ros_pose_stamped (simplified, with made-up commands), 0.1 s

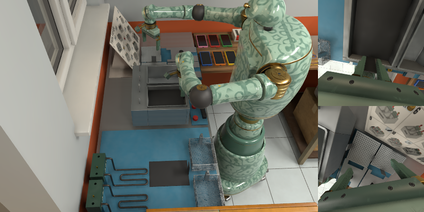R 587 -340 192, 0 0 -100, 70 -71 0, 110. L 407 44 175, 0 0 -100, 6 -100 0, 30. Base. Camera 490 1076 1226, 3 -66 -75, -100 -3 -1
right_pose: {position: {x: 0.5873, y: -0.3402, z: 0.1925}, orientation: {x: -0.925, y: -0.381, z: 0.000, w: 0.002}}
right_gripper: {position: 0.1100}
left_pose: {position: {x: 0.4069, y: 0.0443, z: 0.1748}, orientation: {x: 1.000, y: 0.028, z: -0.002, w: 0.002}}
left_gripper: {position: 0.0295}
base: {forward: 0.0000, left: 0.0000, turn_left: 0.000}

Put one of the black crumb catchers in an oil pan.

right_pose: {position: {x: 0.5873, y: -0.3401, z: 0.1923}, orientation: {x: -0.925, y: -0.381, z: 0.000, w: 0.002}}
left_pose: {position: {x: 0.4065, y: 0.0442, z: 0.1398}, orientation: {x: 1.000, y: 0.028, z: 0.001, w: 0.002}}
left_gripper: {position: 0.0000}
